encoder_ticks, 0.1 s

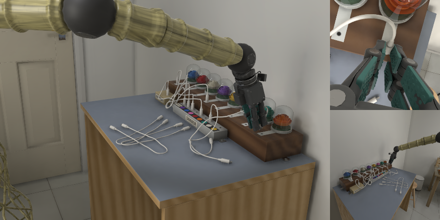R joints 95 38 63 65 -81 -49 14, 1015 -348 116, 36 8 -93, 21 -98 0, 11. Torso joints 719. Base. Camera 460 -1414 591, 22 91 -35, 97 -23 1
3126,2478,2764,2784,1127,1494,2208,11,719,0,0,2048

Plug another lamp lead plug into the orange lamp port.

3115,2463,2764,2758,1135,1501,2197,5,719,0,0,2048
